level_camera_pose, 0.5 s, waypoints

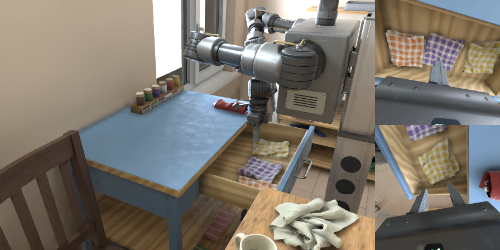R 363 578 1389, 24 96 -14, -83 28 48, 50. L 271 608 1157, 3 100 -2, 50 0 87, 0. Base. Camera 1385, 0 43 90, 100 1 0
R591645597524596486417528548050 L568652539503600498550500587000 B500500500

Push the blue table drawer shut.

R591645597523596487416527548050 B460500500
